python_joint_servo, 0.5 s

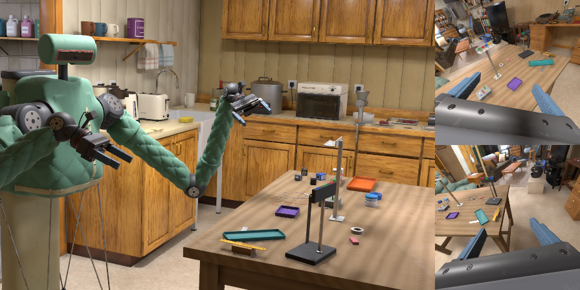R joints 12 61 12 135 -123 67 23, 663 -420 272, 88 24 -42, 28 -96 2, 92. L joints 38 30 10 122 61 -91 149, 751 358 335, 77 -51 -38, -63 -65 -42, 110. Torso joints 558. Camera 1576 -1648 605, -44 88 -18, 89 45 4
right.servo_j([0.206, 1.065, 0.208, 2.364, -2.145, 1.169, 0.397])
right.gripper.move(0.092)
left.servo_j([0.656, 0.517, 0.174, 2.134, 1.073, -1.588, 2.602])
left.gripper.move(0.110)
torso.move(0.558)

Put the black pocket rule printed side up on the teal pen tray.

right.servo_j([0.556, 0.997, -0.226, 2.281, -2.372, 1.276, 0.585])
right.gripper.move(0.078)
left.servo_j([0.658, 0.518, 0.175, 2.134, 1.075, -1.589, 2.603])
